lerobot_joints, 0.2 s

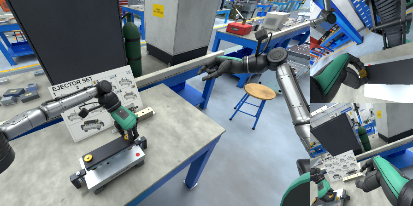R joints 21 44 13 93 88 -76 24, 518 -329 364, 6 84 -54, 100 -8 0, 16, tips 15 25 124, 15 68 125, 6 44 74, -10 40 66, -22 39 60. L joints 76 11 -92 52 119 -82 -101, 468 -8 145, -1 -1 -100, 72 69 -2, 20, tips 16 -26 125, 24 -60 125, 6 -60 125, -10 -43 56, -22 -42 51. Torso joints 370. Base. Head -15 39. Camera 94 -22 637, 73 -20 -65, -26 -97 1
{"right_j1.pos": 21.0, "right_j2.pos": 43.8, "right_j3.pos": 13.5, "right_j4.pos": 93.0, "right_j5.pos": 87.8, "right_j6.pos": -75.8, "right_j7.pos": 24.2, "right_grip.pos": 16, "right_thumb_x.pos": 14.8, "right_thumb_y.pos": 25.4, "right_thumb_z.pos": 124.0, "right_index_x.pos": 15.1, "right_index_y.pos": 68.2, "right_index_z.pos": 125.1, "right_middle_x.pos": 6.4, "right_middle_y.pos": 43.9, "right_middle_z.pos": 74.0, "right_ring_x.pos": -9.7, "right_ring_y.pos": 40.0, "right_ring_z.pos": 65.8, "right_little_x.pos": -21.6, "right_little_y.pos": 38.8, "right_little_z.pos": 59.6, "left_j1.pos": 76.1, "left_j2.pos": 11.0, "left_j3.pos": -91.7, "left_j4.pos": 52.1, "left_j5.pos": 119.0, "left_j6.pos": -82.2, "left_j7.pos": -101.4, "left_grip.pos": 21, "left_thumb_x.pos": 15.9, "left_thumb_y.pos": -25.6, "left_thumb_z.pos": 124.5, "left_index_x.pos": 24.0, "left_index_y.pos": -60.3, "left_index_z.pos": 125.1, "left_middle_x.pos": 5.9, "left_middle_y.pos": -60.2, "left_middle_z.pos": 125.1, "left_ring_x.pos": -10.1, "left_ring_y.pos": -43.3, "left_ring_z.pos": 55.6, "left_little_x.pos": -21.9, "left_little_y.pos": -41.8, "left_little_z.pos": 50.6, "t1.pos": 369.9, "forward.pos": 0.0, "left.pos": 0.0, "turn_left.pos": 0.0, "pan.pos": -15.0, "tilt.pos": 39.1}

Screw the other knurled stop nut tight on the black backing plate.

{"right_j1.pos": 20.8, "right_j2.pos": 43.8, "right_j3.pos": 13.6, "right_j4.pos": 93.2, "right_j5.pos": 87.8, "right_j6.pos": -75.8, "right_j7.pos": 24.2, "right_grip.pos": 16, "right_thumb_x.pos": 14.7, "right_thumb_y.pos": 25.5, "right_thumb_z.pos": 124.0, "right_index_x.pos": 14.5, "right_index_y.pos": 68.6, "right_index_z.pos": 124.8, "right_middle_x.pos": 6.3, "right_middle_y.pos": 44.0, "right_middle_z.pos": 74.3, "right_ring_x.pos": -9.8, "right_ring_y.pos": 40.2, "right_ring_z.pos": 65.4, "right_little_x.pos": -21.2, "right_little_y.pos": 39.3, "right_little_z.pos": 59.2, "left_j1.pos": 76.1, "left_j2.pos": 12.3, "left_j3.pos": -91.7, "left_j4.pos": 54.4, "left_j5.pos": 118.7, "left_j6.pos": -80.3, "left_j7.pos": -98.3, "left_grip.pos": 6, "left_thumb_x.pos": 15.9, "left_thumb_y.pos": -29.6, "left_thumb_z.pos": 123.5, "left_index_x.pos": 24.0, "left_index_y.pos": -58.3, "left_index_z.pos": 124.1, "left_middle_x.pos": 5.9, "left_middle_y.pos": -58.2, "left_middle_z.pos": 124.1, "left_ring_x.pos": -10.2, "left_ring_y.pos": -43.5, "left_ring_z.pos": 55.3, "left_little_x.pos": -21.4, "left_little_y.pos": -41.7, "left_little_z.pos": 50.6, "t1.pos": 370.0, "forward.pos": 0.1, "left.pos": -0.1, "turn_left.pos": 0.0, "pan.pos": -14.9, "tilt.pos": 39.0}
